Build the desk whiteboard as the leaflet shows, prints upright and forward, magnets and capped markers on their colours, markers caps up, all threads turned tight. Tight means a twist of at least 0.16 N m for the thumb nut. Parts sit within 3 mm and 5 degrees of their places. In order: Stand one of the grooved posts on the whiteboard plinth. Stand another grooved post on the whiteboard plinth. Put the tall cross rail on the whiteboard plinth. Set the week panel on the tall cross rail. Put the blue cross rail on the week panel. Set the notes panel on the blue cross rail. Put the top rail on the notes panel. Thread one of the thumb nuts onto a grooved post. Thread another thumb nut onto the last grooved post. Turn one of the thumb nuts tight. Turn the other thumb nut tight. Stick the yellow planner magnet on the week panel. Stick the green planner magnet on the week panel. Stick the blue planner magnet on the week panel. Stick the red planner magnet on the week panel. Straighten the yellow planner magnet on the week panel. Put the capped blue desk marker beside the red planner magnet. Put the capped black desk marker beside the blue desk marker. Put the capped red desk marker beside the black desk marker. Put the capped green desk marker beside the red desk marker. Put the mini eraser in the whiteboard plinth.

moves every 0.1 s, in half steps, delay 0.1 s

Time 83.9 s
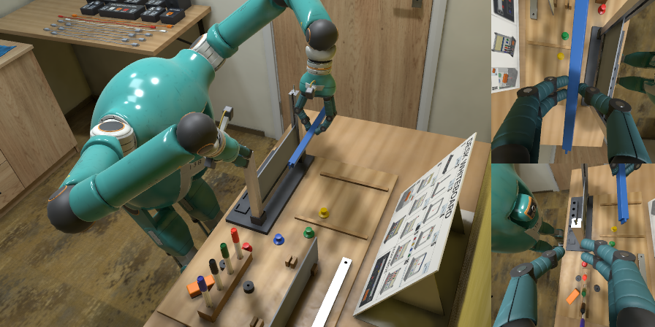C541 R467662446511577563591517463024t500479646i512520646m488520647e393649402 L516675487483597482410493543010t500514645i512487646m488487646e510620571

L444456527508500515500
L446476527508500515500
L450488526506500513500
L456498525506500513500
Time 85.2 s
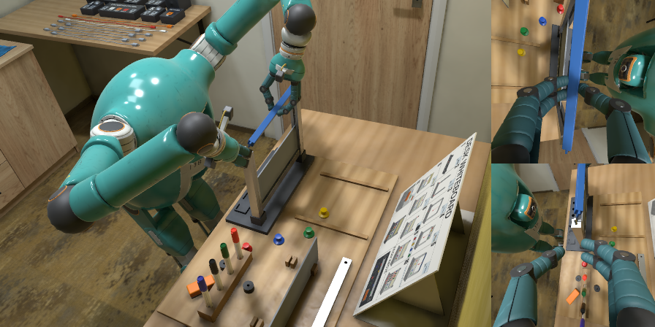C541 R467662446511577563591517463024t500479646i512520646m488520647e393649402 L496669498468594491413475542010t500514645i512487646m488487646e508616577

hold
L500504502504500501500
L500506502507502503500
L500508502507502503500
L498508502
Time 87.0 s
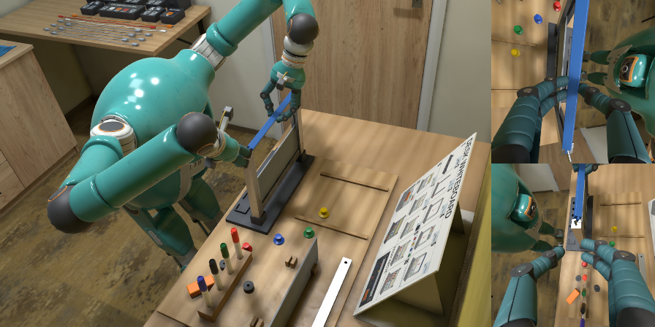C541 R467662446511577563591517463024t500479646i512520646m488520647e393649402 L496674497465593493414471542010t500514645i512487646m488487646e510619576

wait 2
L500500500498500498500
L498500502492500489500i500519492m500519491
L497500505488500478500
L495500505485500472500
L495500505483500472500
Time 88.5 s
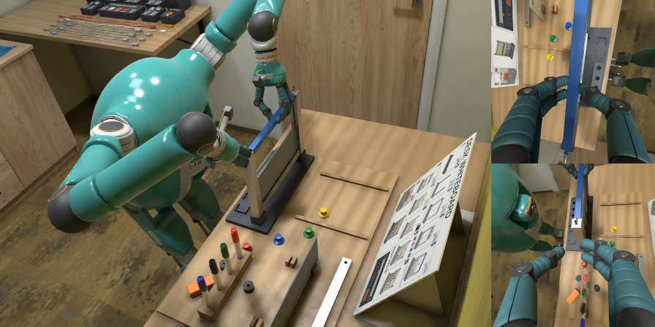C541 R467662446511577563591517463024t500479646i512520646m488520647e393649402 L495677498504595470412517544010t500514645i512487646m488487646e508616589

hold
hold
L500510500
L500524500502500502500
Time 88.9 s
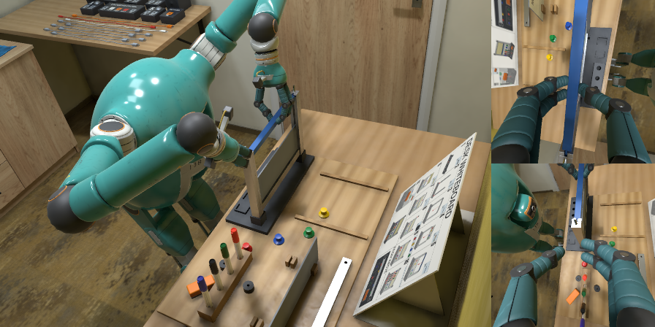C541 R467662446511577563591517463024t500479646i512520646m488520647e393649402 L495678498504595470412517544010t500514645i512487646m488487646e508616589

L500542500505500505500
L500558498506500509500
L498570498504500512500
L498572500504500510500e518524483
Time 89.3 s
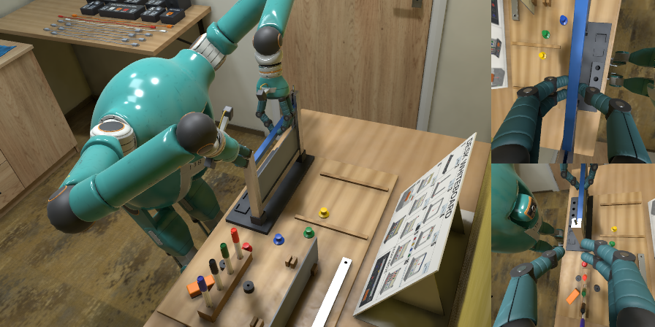C541 R467662446511577563591517463024t500479646i512520646m488520647e393649402 L495690498498596473411510544010t500514645i512487646m488487646e512621586

L500556500503500506500e512516486
L498536500503500504500e509510492
L498520500
L500512502
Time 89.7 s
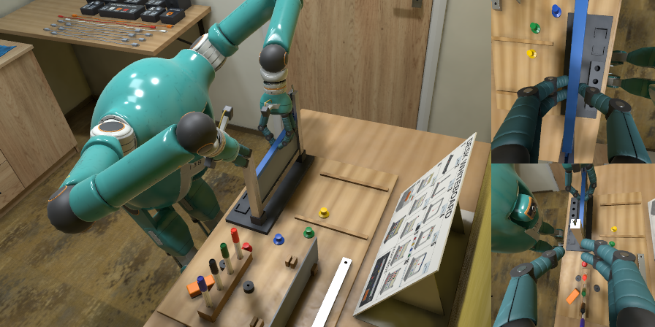C541 R467662446511577563591517463024t500479646i512520646m488520647e393649402 L495699498495597475411507544010t500514645i512487646m488487646e514623583

hold
hold
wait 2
R505506491496500501500t500499500i500501500m500501500 Lt500487494i500510496m500510496
R511516480492500501500 Lt500501500i500501500m500501500
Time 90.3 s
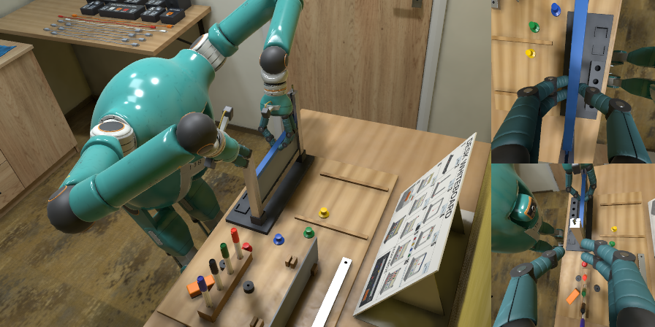C541 R467662446511577563591517463024t500479646i512520646m488520647e393649402 L495700498495597475411507544010t500514645i512487646m488487646e514624583

R523532464485502505500 Lt500501500i500499500m500499500
R532544450479502505500m500501500 Lt500502500i500497500m500497500
R537552441475502506500 L500500500t500503500i500496500m500496500
R538556437473502506500 L500496500t500508500i500490500m500492500
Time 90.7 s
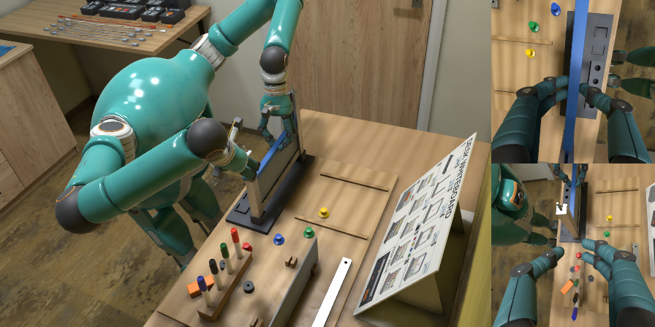C541 R473670436509585552590515460026t500478646i512521646m488521647e399651402 L495700498495597475411507544015t500517645i512485646m488485646e514624583

R540556435471504507500 L500486502m500492500
R540552433471504507500 L503474506
R539548431470502505500 L506452513
R539548429470502505500e538500510 L511430520497502505500i500499500
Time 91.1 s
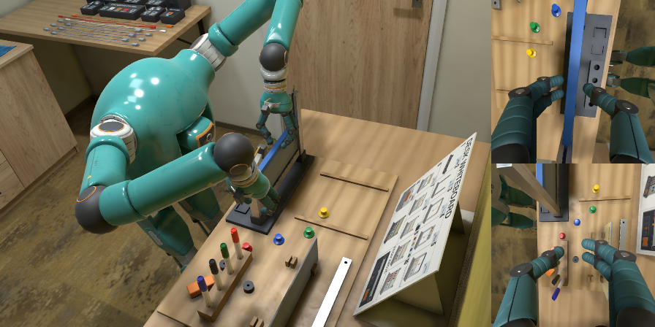C541 R481683421505594533589511455026t500478646i512521646m488521647e409653403 L495696499495597475411506544030t500524645i512476646m488477646e513623586

R540550433470504505500 L523422529492506513500
R540556437470504505500 L536422537489508520500e499518569
R538566445472502504500 L548428545486510525500e497524571
R530570459476502504500 L551434551486510525500
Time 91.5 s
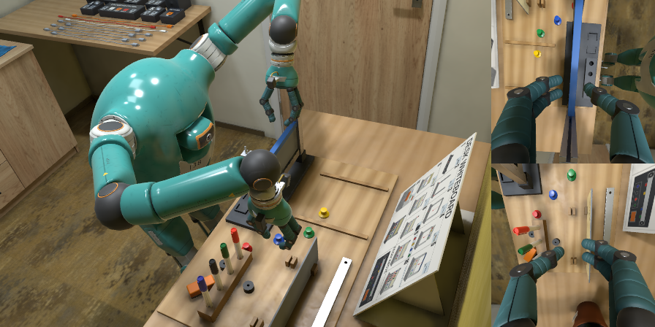C541 R490695406501599512587505452026t500478646i512521646m488521647e417655406 L501678506483594469412500548031t500525645i512476646m488476646e512626601

R520572472484502503500 L551438554487508522500
R512564486492500499500 L552440556489506518500
R505546493496500499500 L551454565490506516500
R502526500 L550468571490506516500e491518542
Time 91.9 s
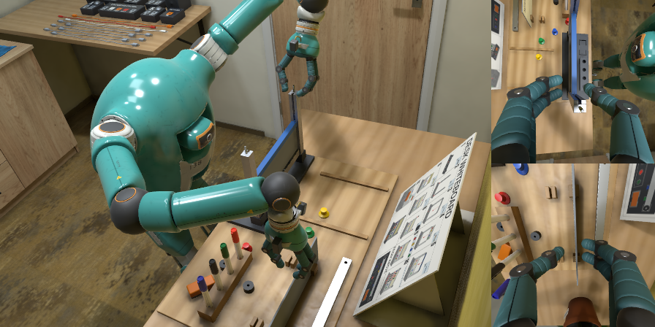C541 R494710400500600502587501451026t500478646i512521646m488521647e420660406 L512665519466586462416491554031t500525645i512476646m488476646e511632613

R500512502 L550490573490506516500e490520540
L543508568492506513500
L530516550496504511500
L517508530497502507500
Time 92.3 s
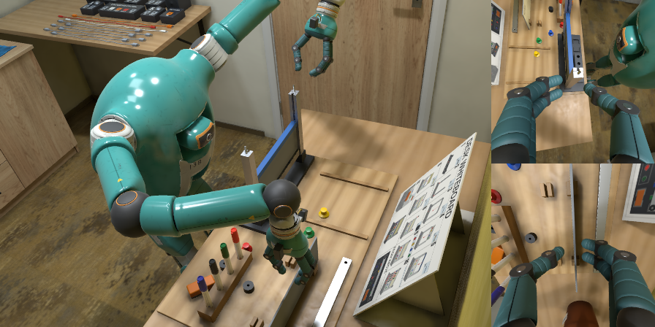C541 R494712400500600501587501451026t500478646i512521646m488521647e419661405 L522663534455579458420485558031t500525645i512476646m488476646e510637620

L508504513
hold
hold
R500510500t500501500m500499500
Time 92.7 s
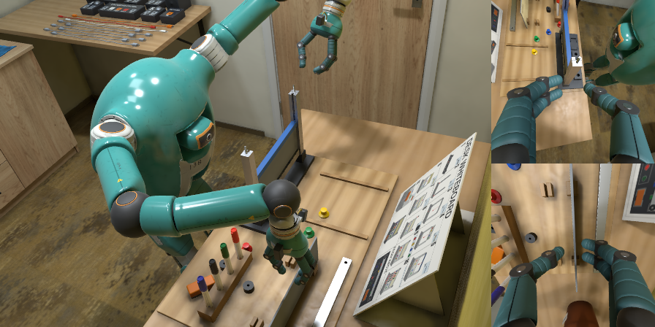C541 R494712400500600502587501451026t500478646i512521646m488521647e419661405 L523664537453578458421484559031t500525645i512476646m488476646e510637621

R500520500t500508498i500495499m500494499
R502534500t500504500i500497500m500497500 L500500500
R504542501t500506498i500495499m500495499
R502536502t500514494i500488496m500488496
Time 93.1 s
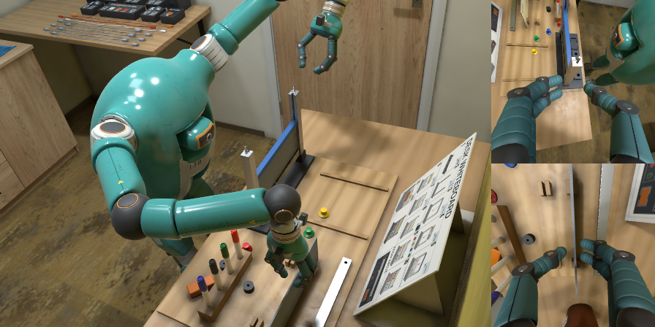C541 R494717400500600502587501451018t500483645i512518646m488518646e419664405 L523664537453578458421484559031t500525645i512476646m488476646e510637621

R502524500t500504499i500497499m500497499
Rt500509497i500493498m500492498
R500504500t500491504i500505502m500506502
Ri500505502
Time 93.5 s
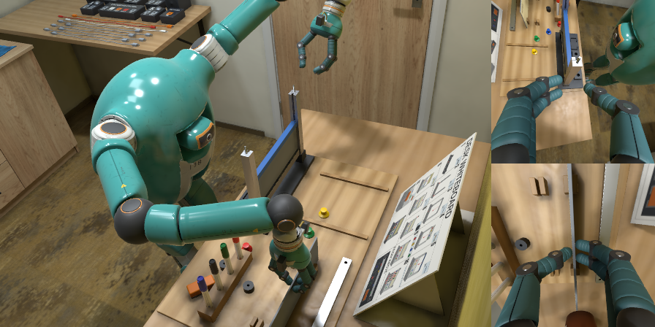C541 R494722400500600502587501451003t500491642i512511644m488511644e420666405 L523664537453578458421484559031t500525645i512476646m488476646e510637621

Rt500490503m500506502
Rt500496501
Ri500501501
Rt500501500
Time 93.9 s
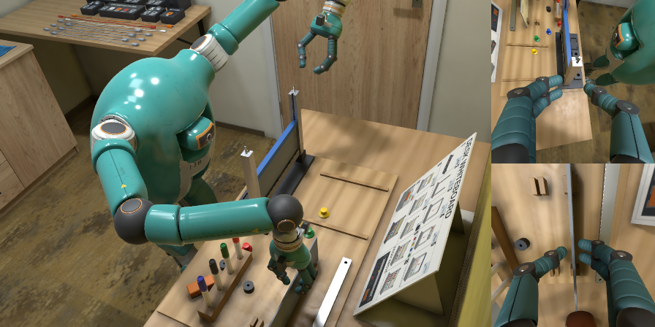C541 R494722400500600502587501451018t500482645i512516646m488516646e420666405 L523664537453578458421484559031t500525645i512476646m488476646e510637621

hold
hold
Rt500505500i500495500m500495500
hold
